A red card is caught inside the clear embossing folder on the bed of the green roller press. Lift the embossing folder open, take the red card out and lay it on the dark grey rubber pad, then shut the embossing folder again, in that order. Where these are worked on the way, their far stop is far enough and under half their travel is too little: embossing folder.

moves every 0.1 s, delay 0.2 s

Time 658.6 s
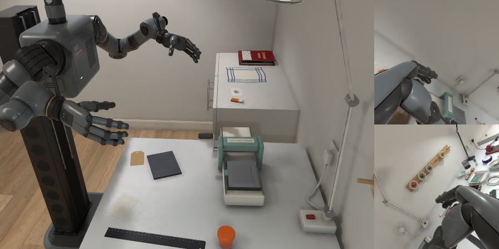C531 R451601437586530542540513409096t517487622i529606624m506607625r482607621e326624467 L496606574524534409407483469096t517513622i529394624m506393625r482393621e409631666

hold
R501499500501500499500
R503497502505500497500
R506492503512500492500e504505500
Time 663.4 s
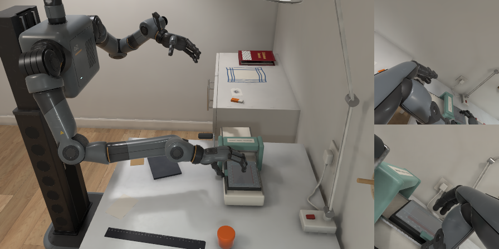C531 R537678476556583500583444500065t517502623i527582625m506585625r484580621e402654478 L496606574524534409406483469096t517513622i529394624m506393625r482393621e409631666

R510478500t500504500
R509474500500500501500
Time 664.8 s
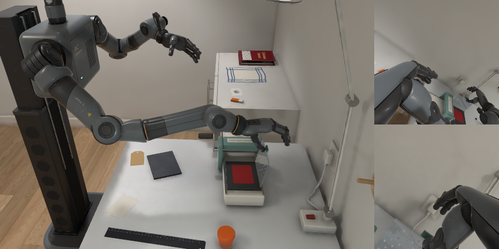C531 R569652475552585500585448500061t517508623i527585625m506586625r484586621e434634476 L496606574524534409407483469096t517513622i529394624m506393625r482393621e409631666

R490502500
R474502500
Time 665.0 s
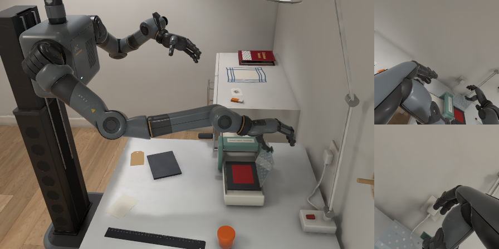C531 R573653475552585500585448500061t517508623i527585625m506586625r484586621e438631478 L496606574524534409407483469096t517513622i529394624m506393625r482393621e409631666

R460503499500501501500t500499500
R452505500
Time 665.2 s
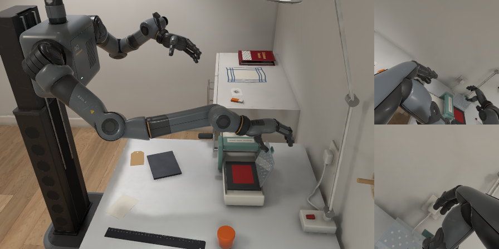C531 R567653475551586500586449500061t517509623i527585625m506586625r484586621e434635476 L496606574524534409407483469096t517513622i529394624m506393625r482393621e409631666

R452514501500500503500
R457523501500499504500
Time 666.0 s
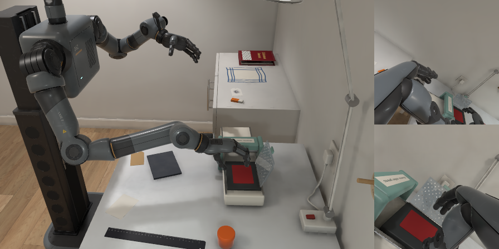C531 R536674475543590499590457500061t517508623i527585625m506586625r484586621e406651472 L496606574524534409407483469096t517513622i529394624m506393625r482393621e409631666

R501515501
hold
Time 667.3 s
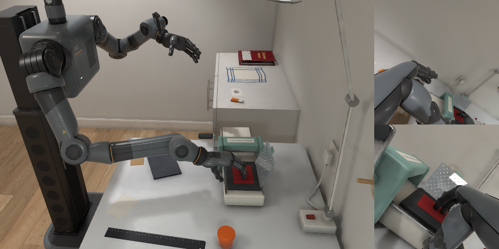C531 R535686476541591499591459500062t517507623i527585625m506587624r484586621e404652475 L496606574524534409407483469096t517513622i529394624m506393625r482393621e409631666

hold
hold
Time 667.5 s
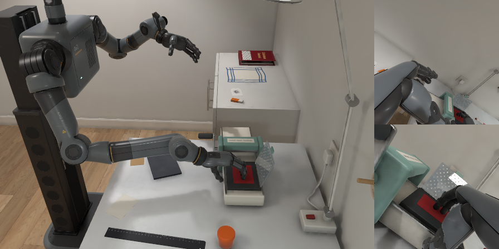C531 R535686476541591499591459500062t517508623i527585625m506586625r484586621e404652475 L496606574524534409407483469096t517513622i529394624m506393625r482393621e409631666

hold
hold
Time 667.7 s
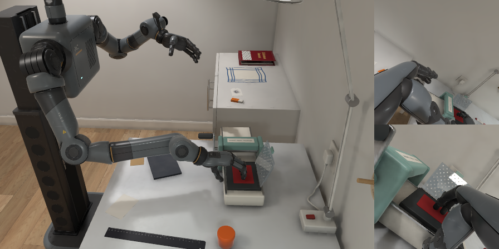C531 R535686476541591499591459500062t517507623i527585625m506586625r484586621e404652475 L496606574524534409407483469096t517513622i529394624m506393625r482393621e409631666

R499502499
R496503500
R490503500m500499500
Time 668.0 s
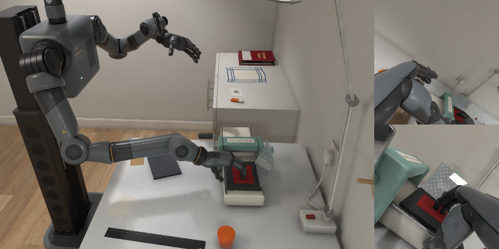C531 R535686476541591499591459500062t517507623i527585625m506586625r484586621e404652475 L496606574524534409407483469096t517513622i529394624m506393625r482393621e409631666

R484502500
R480502500m500496500
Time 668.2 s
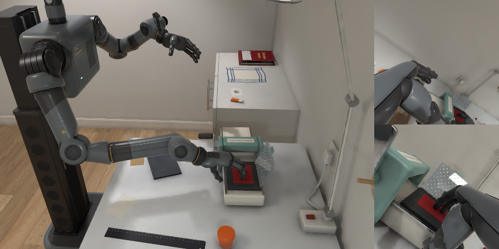C531 R534686476541591499591459500063t517507623i527586625m506588625r484586621e404652475 L496606574524534409407483469096t517513622i529394624m506393625r482393621e409631666

R479502501
R481502500
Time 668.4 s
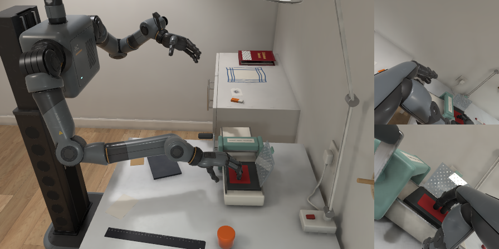C531 R530686476541591499591459500063t517507623i527586625m506588625r484586621e400653475 L496606574524534409407483469096t517513622i529394624m506393625r482393621e409631666

R486502500m500495500
R492502500
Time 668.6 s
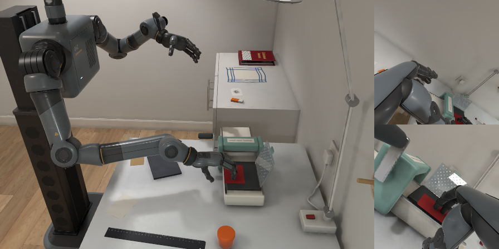C531 R524686476541591499591459500063t517507623i527586625m506588625r484586621e394655475 L496606574524534409406483469096t517513622i529394624m506393625r482393621e409631666

hold
Rm500495500
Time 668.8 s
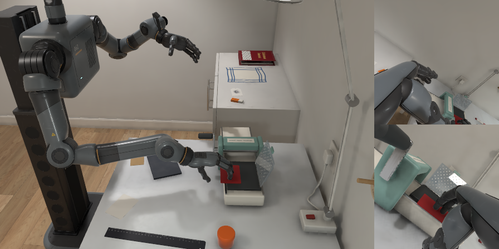C531 R523686476541591499591459500063t517507623i527586625m506588625r484586621e393655475 L496606574524534409406483469096t517513622i529394624m506393625r482393621e409631666

hold
Rt500503500i500497500r500497500
R500501499501500499500t500505500i500495500m500494500r500495500
R500500499501500496500t500505500m500495500
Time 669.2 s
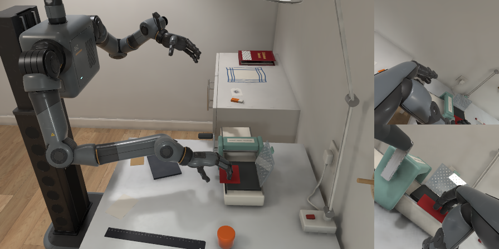C531 R523686476541591499591459500062t517508623i527585625m506587625r484586621e392655474 L496606574524534409407483469096t517513622i529394624m506393625r482393621e409631666

R501499500500500492500t500505500i500495500m500495500r500495500
R503499500500500488500t500504500i500495500m500495500r500495500
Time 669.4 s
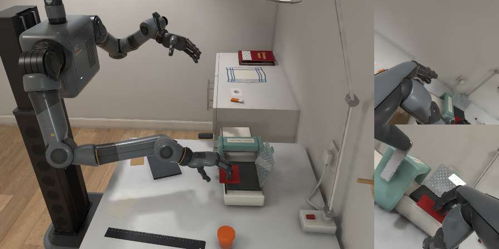C531 R523686476543590500590457500056t517510623i527582625m506585625r484583621e392655475 L496606574524534409407483469096t517513622i529394624m506393625r482393621e409631666

R504498500500500485500t500504500i500495500m500495500r500495500
R504499500500500484500t500504500i500495500m500495500r500495500
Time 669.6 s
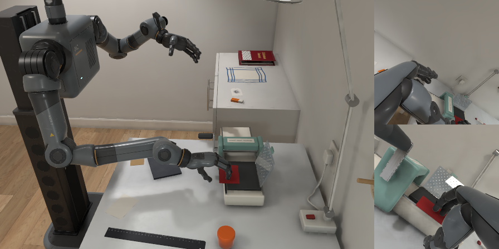C531 R523686476549587500587451500051t517513623i527580625m506582625r484580621e390656476 L496606573524534409407483469096t517513622i529394624m506393625r482393621e409631666

R504500500500500485500t500504500i500495500m500494500r500495500
R505500500501500487500t500504500i500495500m500494500r500495500
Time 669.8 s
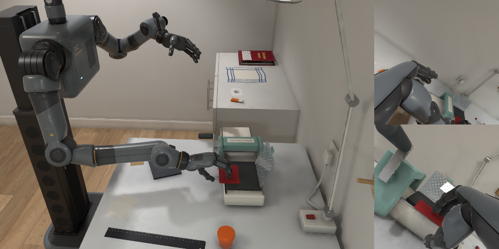C531 R525685476559581500581441500046t517515623i526577625m506579625r485577621e389657480 L496606574524534409407483469096t517513622i529394624m506393625r482393621e409631666

R504500500501500490500t500504500i500495500m500494500r500495500
R502500500500500493500t500504500i500495500m500494500r500495500
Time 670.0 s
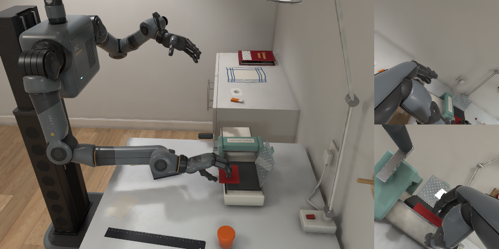C531 R526685476568574500574432500040t517517623i526574625m506575625r485574621e389658484 L496606574524534409407483469096t517513622i529394624m506393625r482393621e409631666

R501500500t500504500i500495500m500494500r500495500
Rt500504500i500495500m500494500r500495500
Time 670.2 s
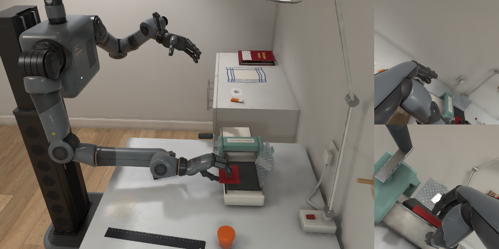C531 R527685476572569501569428500035t517520624i526571625m506572625r485571621e389658487 L496606574524534409407483469096t517513622i529394624m506393625r482393621e409631666

R500500500t500504500i500495500m500494500r500495500
Rt500504500i499495500m500494500r500495500
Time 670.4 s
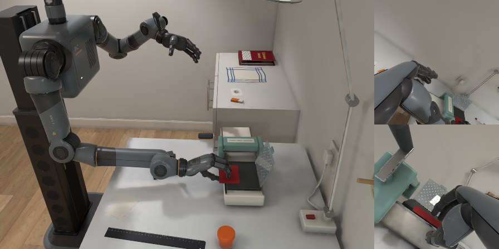C531 R527685476574568500568426500028t517522624i525567625m506567625r486568621e390659488 L496606574524534409407483469096t517513622i529394624m506393625r482393621e409631666

Rt500504500i499495500m500494500r500495500
Rt500505500i499495500m500494500r500495500
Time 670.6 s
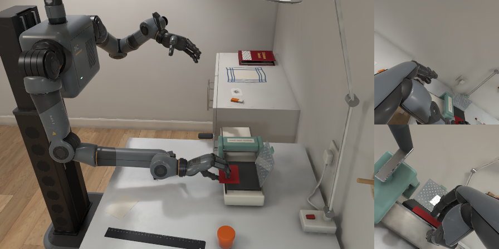C531 R527685476573568500568427500024t517524624i525565625m506564625r486565621e390659488 L496606574524534409407483469096t517513622i529394624m506393625r482393621e409631666

Rt500505500i499494500m500494500r500495500
Rt500505500i499494500m500494500r500494500
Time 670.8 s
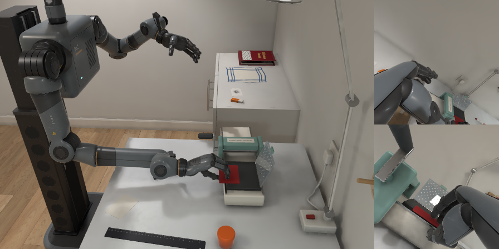C531 R527685476573568500568427500018t517526624i525562625m506561625r486562621e389659488 L496606574524534409407483469096t517513622i529394624m506393625r482393621e409631666

Rt500505500i499494500m500499499r500494500
Rt500505500i499494500r501494500
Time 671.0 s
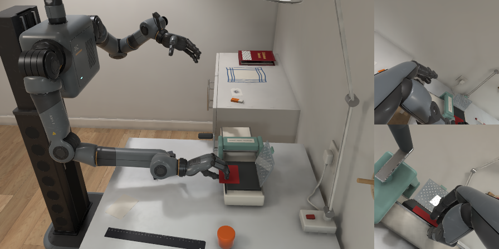C531 R527685476574568500568426500012t517529624i525558625m506558626r486559621e389659488 L496606574524534409407483469096t517513622i529394624m506393625r482393621e409631666

Rt500503499i500498499m500496498r501493500
Rt500506498i500496498m500495499
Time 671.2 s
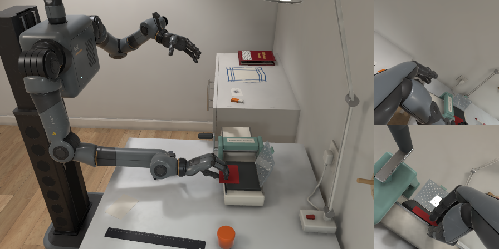C531 R527685476574568500568426500009t517532624i524556626m506558625r487555621e389659488 L496606574524534409407483469096t517513622i529394624m506393625r482393621e409631666

R500501500500500500500t501508497i500495497m500495499r500497499
R500501500t501509497r500496498
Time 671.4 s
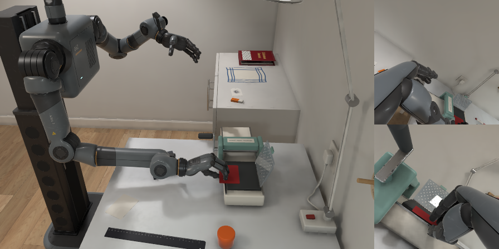C531 R527684476574568500568426500008t517531624i524555625m506557625r487553622e389659488 L496606574524534409407483469096t517513622i529394624m506393625r482393621e409631666

R499496500t501511497i500495498m500495498r500495498
R496489500m500494498r500496498
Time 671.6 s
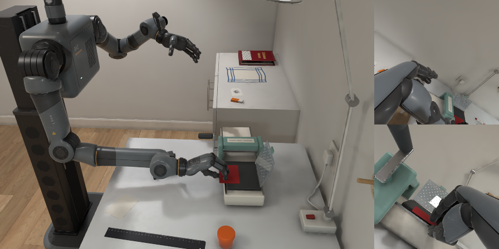C531 R527684476574567500567426500006t517532623i524553624m506556625r487553622e389659488 L496606574524534409407483469096t517513622i529394624m506393625r482393621e409631666

R490482500501500502500
R485477500500500503500
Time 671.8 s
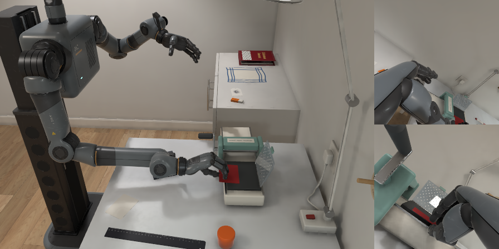C531 R526682476574567500567426500001t517535623i524553624m506554624r487551622e388659487 L496606574524534409407483469096t517513622i529394624m506393625r482393621e409631666

R483476500500500503500i500495498
R484478501500500503500t500505499
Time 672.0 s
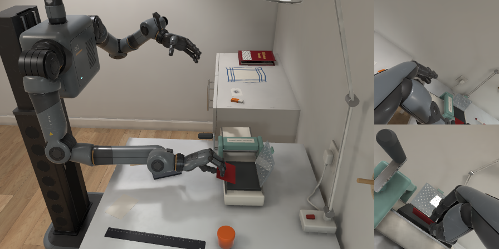C531 R524678476573569500569427500000t517537622i524552624m506552624r487550620e386659486 L496606574524534409407483469096t517513622i529394624m506393625r482393621e409631666

R490486501t500504499i500494498
R497495500500500501500
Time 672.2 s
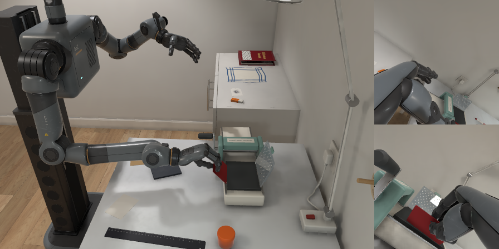C531 R520673476571570500570429500000t517538622i524552624m506551623r487550620e382658484 L496606574524534409406483469096t517513622i529394624m506393625r482393621e409631666

hold
Rt500505499
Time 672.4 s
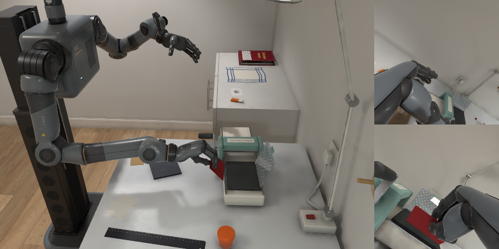C531 R518671476570571500571430500000t517538622i524552624m506551623r487550620e380658483 L496606574524534409406483469096t517513622i529394624m506393625r482393621e409631666

R498500501
R488499503500499500500m500498500
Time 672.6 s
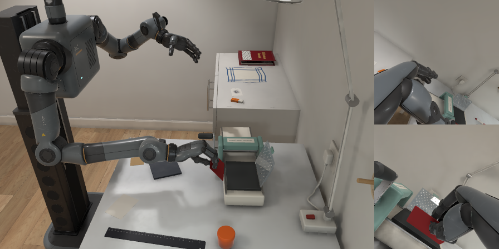C531 R518671476570571500571430500000t517538622i524552624m506551623r487550620e380658482 L496606574524534409407483469096t517513622i529394624m506393625r482393621e409631666

R475499506500497500500
R463498509500496500500
